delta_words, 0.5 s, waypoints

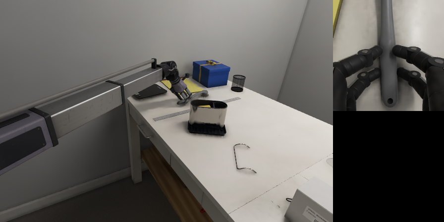R 126 510 1104, 45 84 31, 56 0 -83, 11, tips 18 -15 145, 18 13 144, -18 19 146, -18 -18 146. Camera 1394, 1 48 88, 100 -2 0

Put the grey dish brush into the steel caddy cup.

R left 31 near 22 close 4t500500500i500500500m500494498r500506498
